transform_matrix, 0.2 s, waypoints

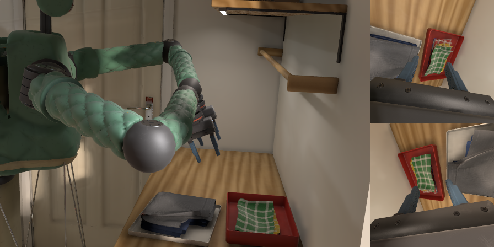R 609 -261 1079, 40 -11 -91, -88 25 -41, 59. L 663 -68 1079, 40 -11 -91, 88 -25 41, 59. Base. Camera 250 -1641 1529, 19 95 -23, 98 -18 5
right matrix: -0.268 -0.878 0.396 0.609 -0.963 0.246 -0.106 -0.261 -0.004 -0.410 -0.912 1.079; gripper: 0.059
left matrix: 0.273 0.877 0.396 0.663 0.962 -0.252 -0.105 -0.068 0.007 0.410 -0.912 1.079; gripper: 0.059
base: 0.000 0.000 0.000

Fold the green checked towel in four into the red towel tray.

done
